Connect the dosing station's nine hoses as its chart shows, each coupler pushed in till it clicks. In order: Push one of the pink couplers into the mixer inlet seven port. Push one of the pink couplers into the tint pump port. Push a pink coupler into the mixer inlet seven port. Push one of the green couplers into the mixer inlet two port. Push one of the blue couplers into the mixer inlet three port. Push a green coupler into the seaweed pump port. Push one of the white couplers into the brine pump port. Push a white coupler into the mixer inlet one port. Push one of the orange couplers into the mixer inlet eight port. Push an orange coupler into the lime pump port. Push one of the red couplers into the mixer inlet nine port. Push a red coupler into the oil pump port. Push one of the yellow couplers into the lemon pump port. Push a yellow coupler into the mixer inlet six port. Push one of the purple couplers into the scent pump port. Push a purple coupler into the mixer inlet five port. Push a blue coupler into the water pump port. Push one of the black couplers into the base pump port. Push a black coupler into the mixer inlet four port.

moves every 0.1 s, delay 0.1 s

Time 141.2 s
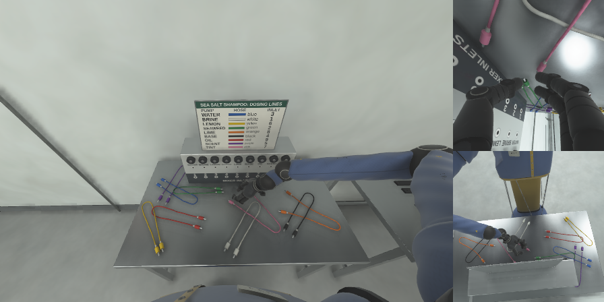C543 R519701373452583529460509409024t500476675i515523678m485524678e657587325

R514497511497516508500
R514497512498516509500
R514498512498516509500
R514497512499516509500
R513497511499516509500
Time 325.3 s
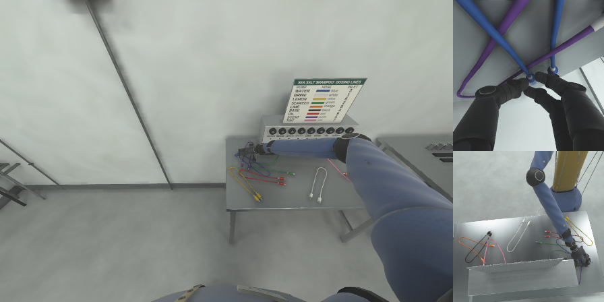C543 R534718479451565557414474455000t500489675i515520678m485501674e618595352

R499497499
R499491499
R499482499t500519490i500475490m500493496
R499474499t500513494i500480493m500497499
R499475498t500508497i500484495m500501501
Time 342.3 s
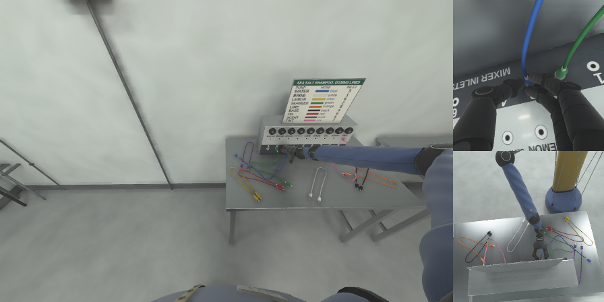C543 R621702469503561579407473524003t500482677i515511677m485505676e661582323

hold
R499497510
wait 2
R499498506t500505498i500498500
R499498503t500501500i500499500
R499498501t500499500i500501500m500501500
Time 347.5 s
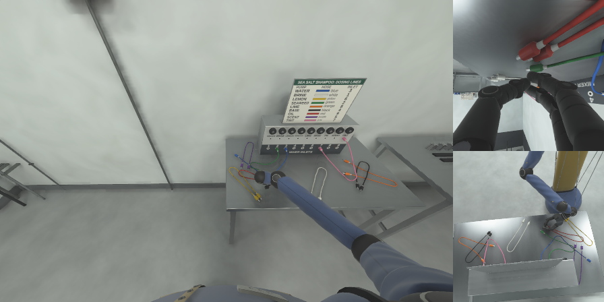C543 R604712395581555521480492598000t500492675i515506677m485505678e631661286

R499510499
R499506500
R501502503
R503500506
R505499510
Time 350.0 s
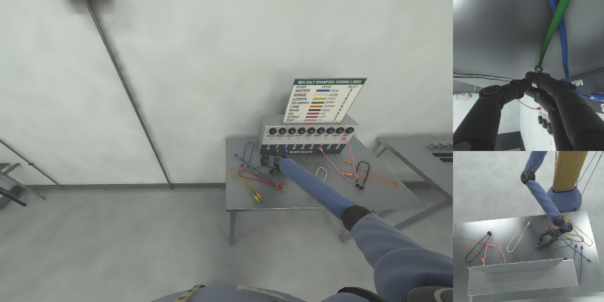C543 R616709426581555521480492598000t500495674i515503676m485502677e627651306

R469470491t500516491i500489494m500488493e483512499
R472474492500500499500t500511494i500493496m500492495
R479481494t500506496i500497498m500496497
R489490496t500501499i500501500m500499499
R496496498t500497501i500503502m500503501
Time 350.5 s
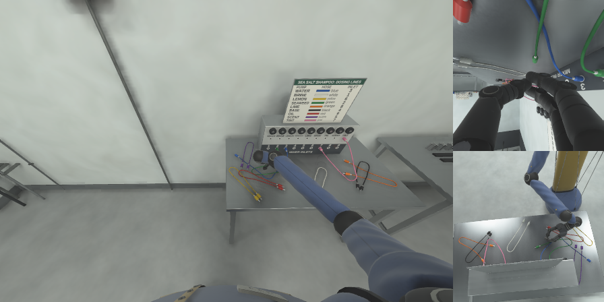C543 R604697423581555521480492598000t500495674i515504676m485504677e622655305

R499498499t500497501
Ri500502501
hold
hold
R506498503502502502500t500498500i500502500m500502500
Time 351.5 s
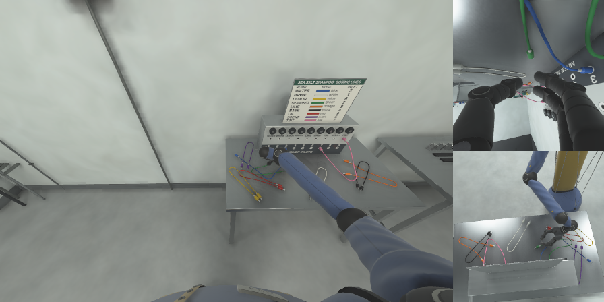C543 R615698429579558519491480598023t500475676i515522678m485522678e625652306

R515514508505504503500m500502500
R504513501t500501500
R498507499501500501500m500499500
hold
hold
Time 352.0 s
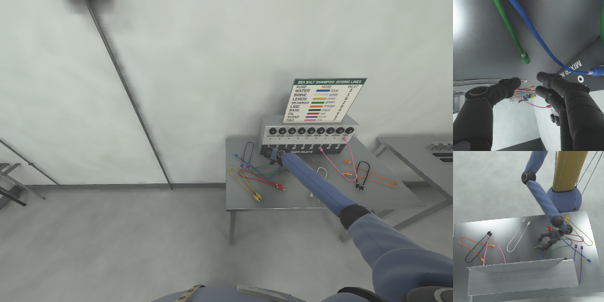C543 R621705432578560518497474596028t500474676i515525678m485525678e628649308

hold
R500505499500499501500t500502500i500497500m500498500
R501513500500499502500t500504499i500497499m500497499
R501518500499500503500t500502500i500498500m500498500
R501519501499500504500t500504499i500496499m500496499
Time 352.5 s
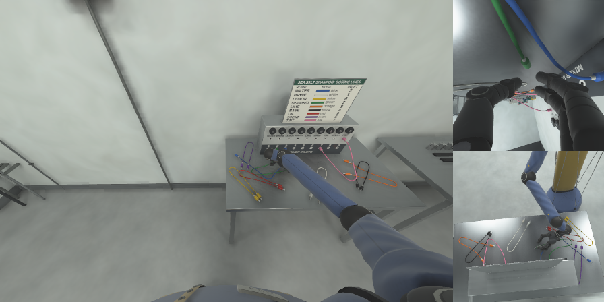C543 R621709433576562519497474597023t500477676i515523678m485522678e628649307

R500519501t500499500i500501500m500501500
R500516500500499502500i500500501m500501500
R499510499t500498501i500501501
R499505499
R499501499
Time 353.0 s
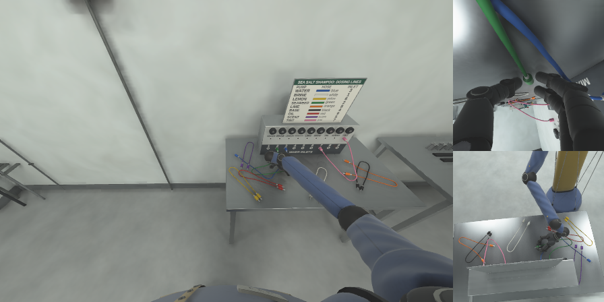C543 R622718433574565518498475597023t500476676i515522678m485522678e626650307

hold
R499501499t500504500i500494499m500496500
hold
Ri500494500
Rt500504501m500496501
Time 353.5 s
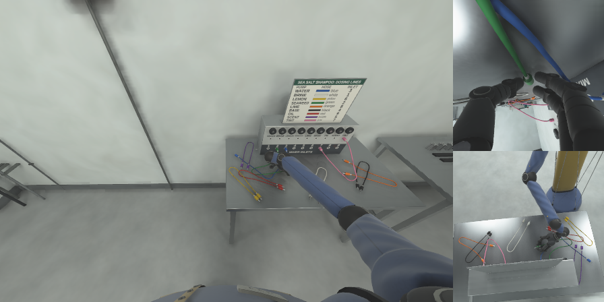C543 R622718434573565519498475597016t500480676i515520678m485519678e627650308

Ri500494500m500496501
Rt500504500i500493499m500495500
Rt500506500i500493499m500494500
Rt500506500i500492499m500494500
Rt500500499i500497499m500494500
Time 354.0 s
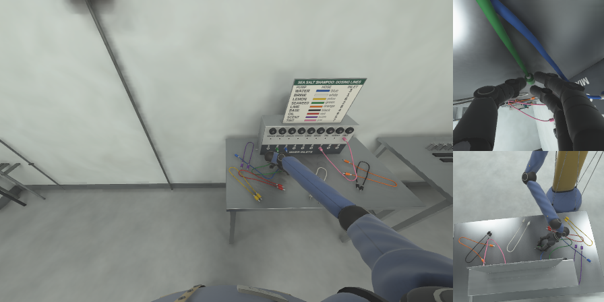C543 R622718434573565519498474597008t500485677i515519679m485513679e627650308

Rt500499499m500494499
Rm500494499
Rm500494500
Rt500506498i500493498m500497499
Rt500516493i500485495m500491495
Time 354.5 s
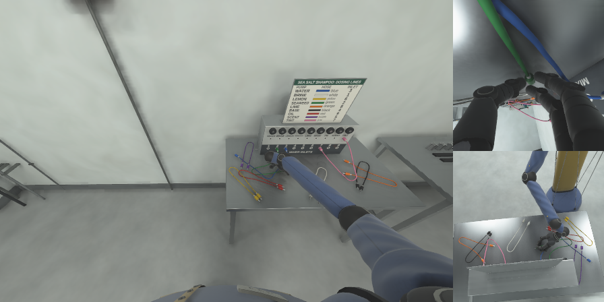C543 R622718434573565519498474597005t500484677i515519679m485504678e627650308

Rt500525488i500477491m500485491
Rt500524487i500475490m500485491
Rt500521490i500477491m500489494
Rt500511495i500483494m500498498
Rt500501500i500494498m500503502
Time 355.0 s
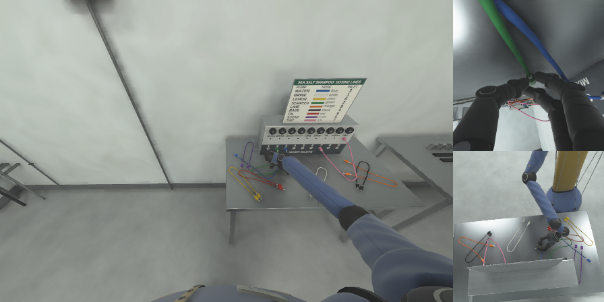C543 R622718434573565519498474597000t500490675i515520679m485500675e627650308

Rt500510495i500486495m500496498
Rt500520489i500479491m500487494
Rt500523487i500476490m500485492
R499499498
R499494498
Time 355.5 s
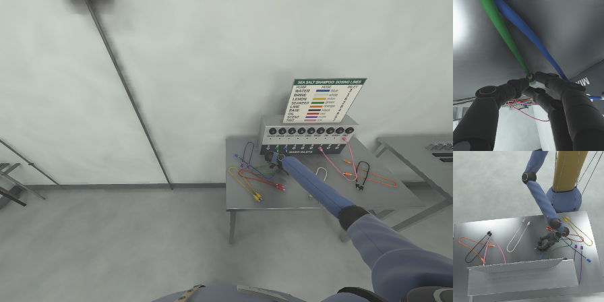C543 R622718434573565519498474597000t500490675i515520679m485499675e627650308

R499486499
R499478499
R499476499t500517491i500480492m500491495
R499479499t500512495i500484495m500495498
R499485499t500508497i500488496m500498499
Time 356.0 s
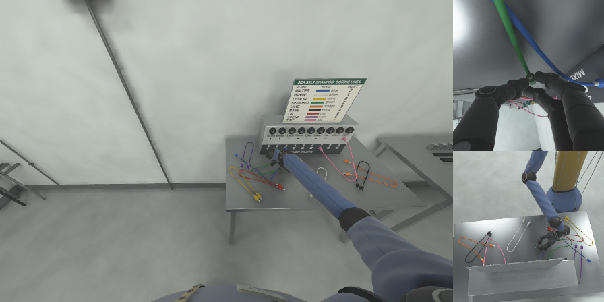C543 R622710433573565519498475597000t500490675i515520679m485499675e627651306

R499492499
Rt500509496
hold
hold
R501495500500496500500
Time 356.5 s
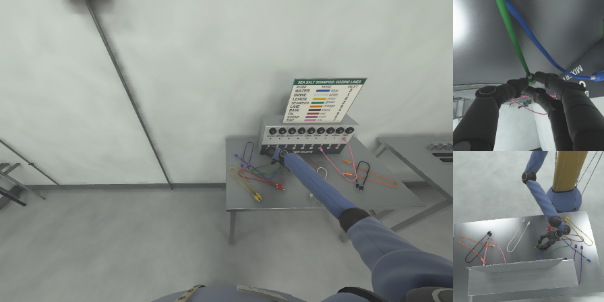C543 R622707433573565519498475597000t500489675i515520679m485500675e627651306

R504492501500491500500
R507489501500487500500t500511495i500486495m500496498
R509488502500484500500
R509487502501483500500t500513494i500484494m500494497
R509486503501482500500t500516492i500482493m500492496e537470493
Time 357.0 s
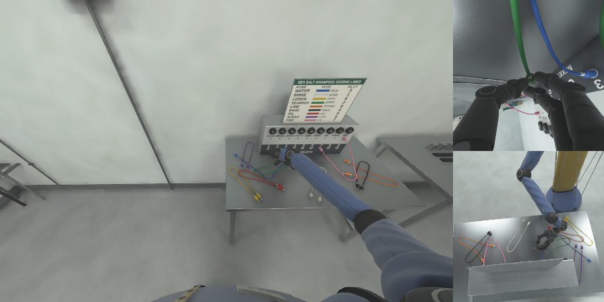C543 R625703435567565536474475593000t500489675i515520679m485500675e640644301

R509486504500482500500t500518491i500480492m500490495
R510486505500482500500t500520489i500478491m500488494
R509486505500481501500t500522488i500476490m500487493
R510484506500481501500
R510484507500482501500
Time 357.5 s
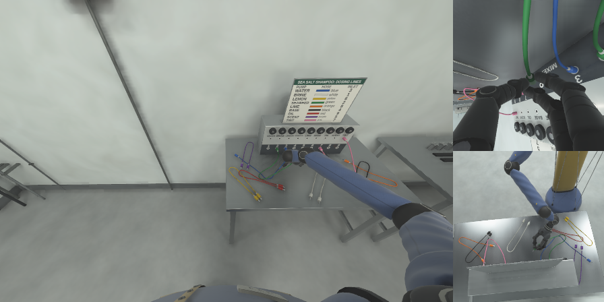C543 R629696438554564555447475581000t500490675i515520679m485499675e657627298

R509484509500482501500
R510484511500481501500
R510483512500481501500
R510481515500481501500
R509481516500481501500
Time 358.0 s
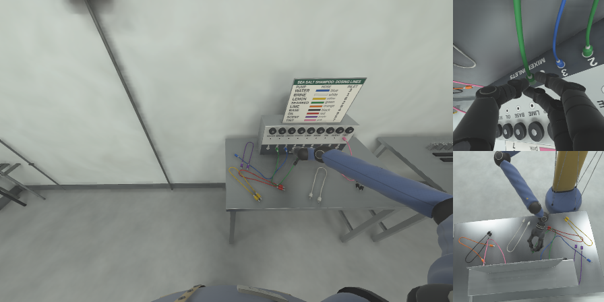C543 R634689445533564569423475559000t500490675i515520679m485499675e671609293

R510480519501482501500
R510481520501482500500
R510480520501483500500e506484500
R509481519501484501500
R507485515501488501500
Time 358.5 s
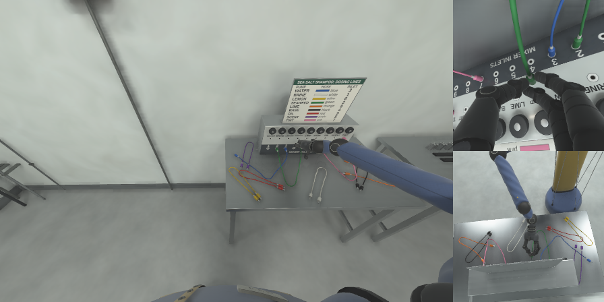C543 R639680456509564576409475532000t500490675i515520679m485499675e676600291

R504489509500491500500
R501492504t500519490i500477491m500489494
R500495501t500514493i500482493m500493496
Rt500509496i500486495m500497499
Rt500508497i500487495m500498499
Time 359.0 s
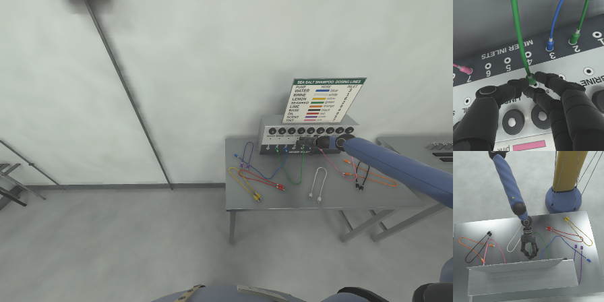C543 R641677460501564577406475522000t500490675i515520679m485499675e676597291

hold
Rt500509496
hold
hold
hold
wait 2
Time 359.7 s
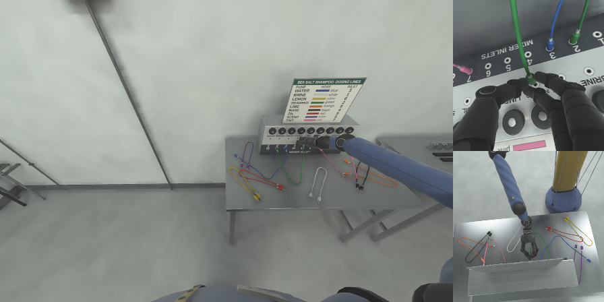C543 R641677460501564577406475522000t500489675i515520679m485500675e676597291

hold
hold
hold
hold
hold
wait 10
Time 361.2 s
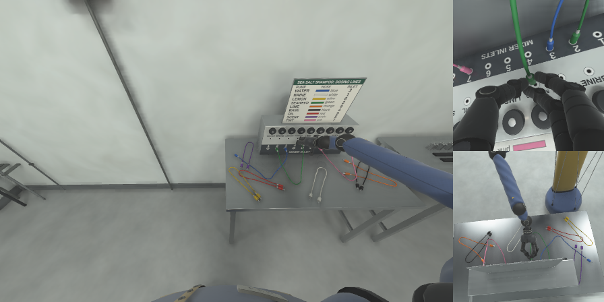C543 R641677460501564577406475522000t500489675i515520679m485500675e676597291

hold
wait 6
R498498500
R498497502
R497497504499500500500
R497497505498500500500
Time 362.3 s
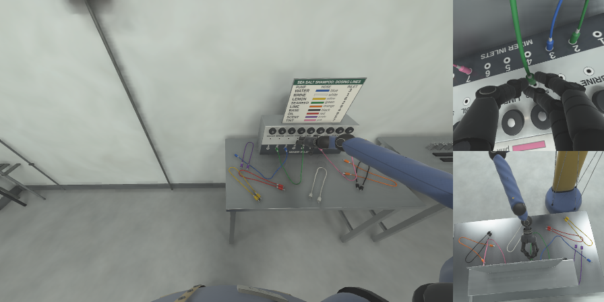C543 R641677460501564577406475522000t500489675i515520679m485500675e676597292

R497497504
R498497504499500500500
R498497504499501500500
R498497505
R498498504
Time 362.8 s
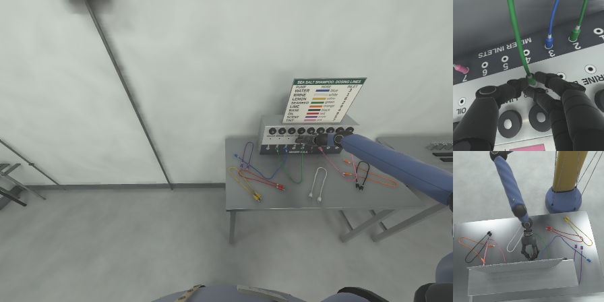C543 R640676464501566575406475523000t500489675i515520679m485500675e674598296

R499498504
R499498503
R499497503
R499497503
R499498503t500511495i500487496m500496498
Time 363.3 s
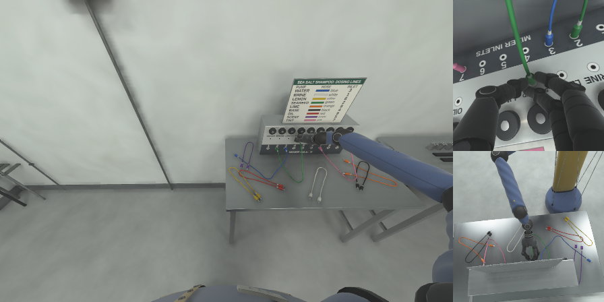C543 R640676466501566575406475523000t500489675i515520679m485500675e673598298

R498498504t500514494i500485495m500494497
R498498505t500516492i500483494m500492496
R498498505t500519491i500480493m500490495
R498498503t500521489i500478492m500488494
R499497503t500523487i500476490m500487492
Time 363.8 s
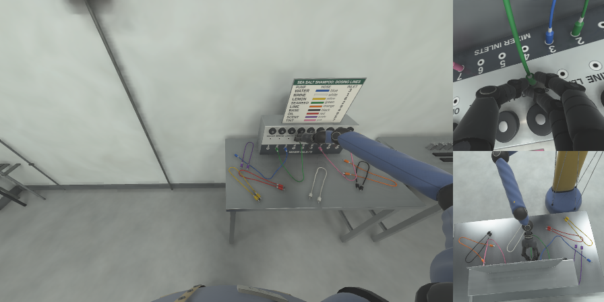C543 R640676468501566575406475523000t500490675i515519679m485499675e672598300

Rm500487493
hold
hold
R498498502t500514493i500485495m500492496
R498498500t500502499i500497499m500499499
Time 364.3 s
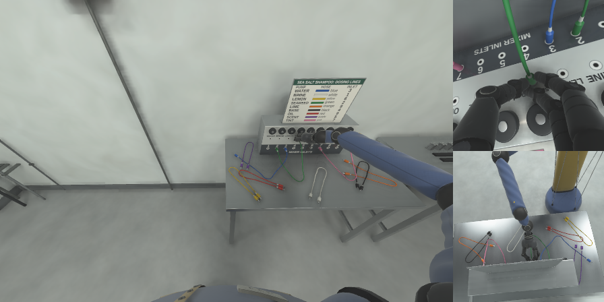C543 R640676468501566575406475523000t500490675i515519679m485498675e671599300

R498498499t500499500i500501500m500501500
R498498498t500498500i500502500m500503500
R498498497501500500500t500497500i500503500m500504500
R497499496503501500500t500494500i500506500m500510501
R496501495504501500500t500492501m500516502
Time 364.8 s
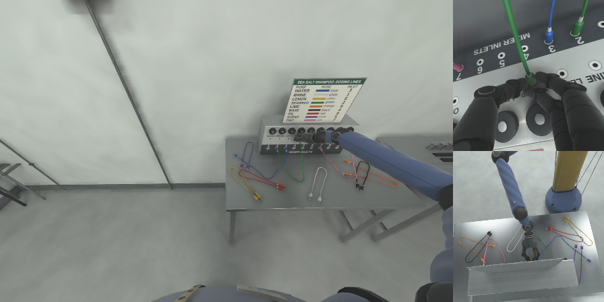C543 R640676467501566575406475523001t500487675i515522679m485501675e672599299

R496501495505501500500t500492501i500502499m500516502
R497500496505501500500t500494501i500497499m500512502
Ri500496499m500507501
R498499498t500499500
Ri500498500
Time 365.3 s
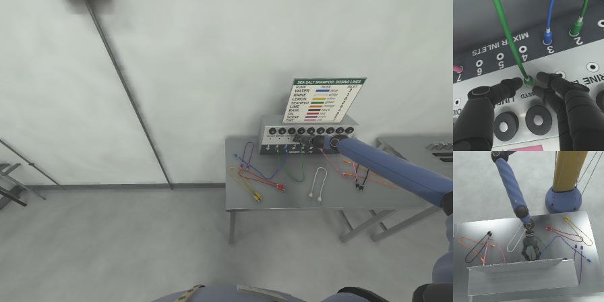C543 R639677466503560580406473523022t500477676i515524678m485519677e673601296

Rt500505500i500495500m500496500
hold
Ri500495500
Rt500499500i500495500m500496500
Rt500499500i500495500m500496500
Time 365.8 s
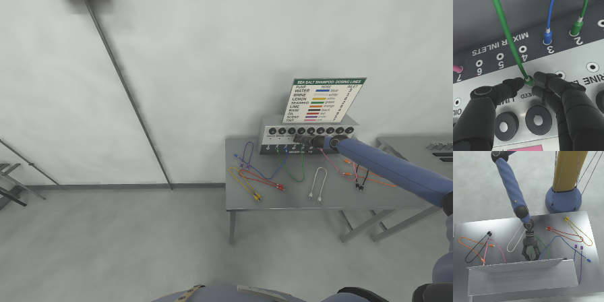C543 R639677466503560580407473523014t500481677i515518678m485517678e673601295

Ri500495500m500496500
Ri500495500m500496500
Ri500499500m500496500
Rm500496501
Rm500496501
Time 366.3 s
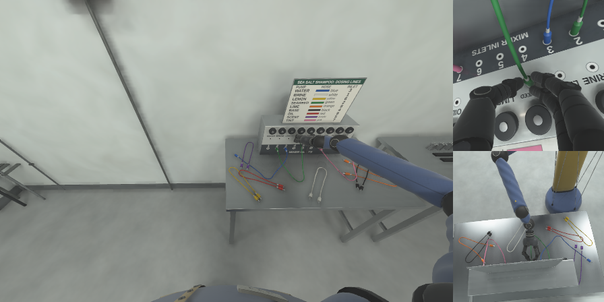C543 R638677466503560580407473523010t500479677i515513679m485512678e673601295

Rt500503499i500497499m500499499
Rt500506498i500495498m500497498
hold
Ri500495499
R499498500i500495499m500496499
R499498502
R499498504
R499498505m500497499
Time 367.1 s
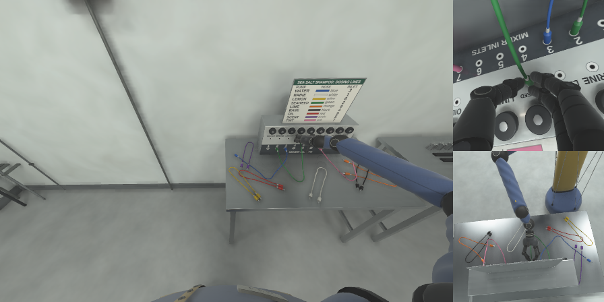C543 R639677466503560580406473523007t500481676i515512678m485510678e673601296

R499498507500501500500
R499499508i500497499
R499499509
R499499509i500494498
R499499505
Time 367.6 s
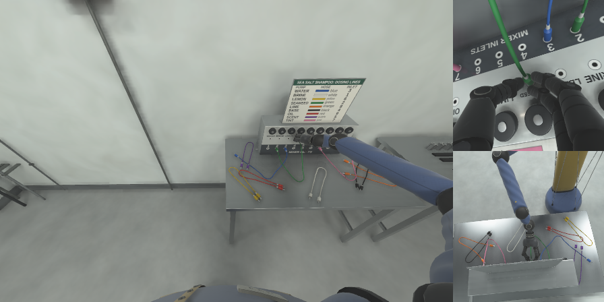C543 R639677469503560580407473524007t500481676i515513678m485507677e672601298

R499499504t500507498i500491497m500502501
hold
Rt500508497i500490496m500501501
hold
R499499503t500506499i500494498
R498499500t500501500i500499500m500501500
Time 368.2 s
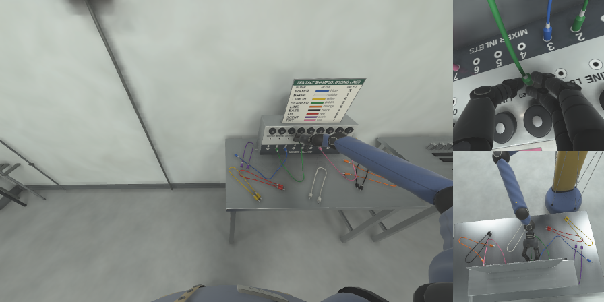C543 R639677470503561580407473524005t500481676i515513678m485505675e671601299

R498499497t500499500i500501500
R497499496t500497500i500503500m500503500
R497499495t500496500i500504500m500504500
R498498494t500494500i500508500m500511501e501498500
R498497493t500492500i500509500m500519502
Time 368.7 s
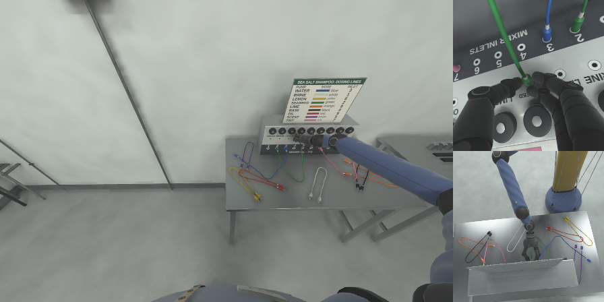C543 R638677468503560580407473524013t500477677i515517679m485508675e672601297

R499496493t500495500m500516502
R500496493t500499500m500509502
R500496494t500503500
R499497495
hold
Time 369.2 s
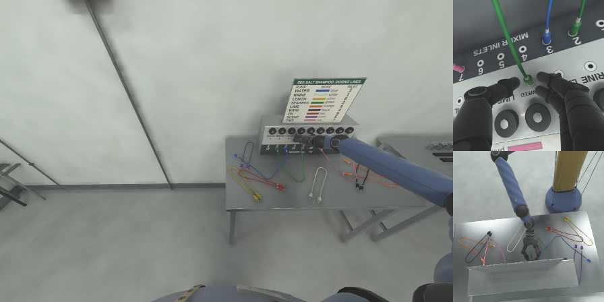C543 R638676465503560580407473524029t500473677i515525679m485525678e674599295

R499498499
hold
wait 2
R500499501
R500500502
R500501503
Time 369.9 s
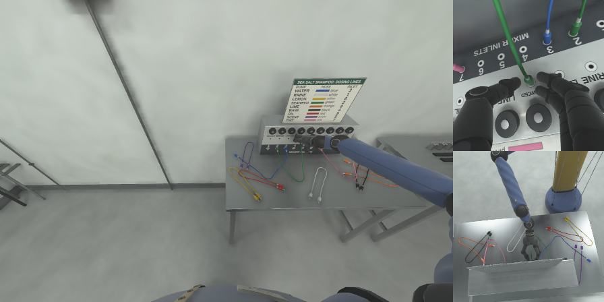C543 R639677465503560580407473524028t500474677i515525679m485525678e674600295

R500500502
R500499500
hold
Rt500505500i500494500m500495500
hold
Rt500505500i500494500m500495500
